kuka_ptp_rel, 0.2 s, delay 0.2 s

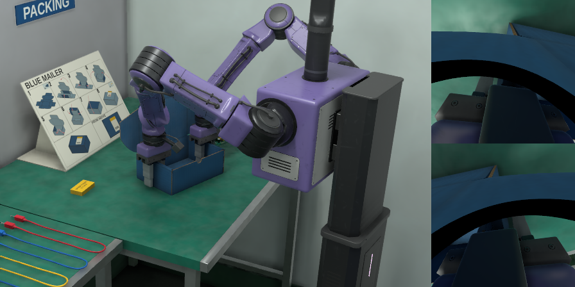R joints 121 15 41 107 -50 -55 93, 441 -76 21, 0 0 -100, -16 -99 0, 32. L joints 122 21 36 104 -48 -55 63, 477 136 21, 0 0 -100, -17 -99 0, 32. Torso joints 705. Base. Camera -651 1523 929, 50 -76 -40, -83 -56 4

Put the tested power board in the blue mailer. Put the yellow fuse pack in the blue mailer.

; hold
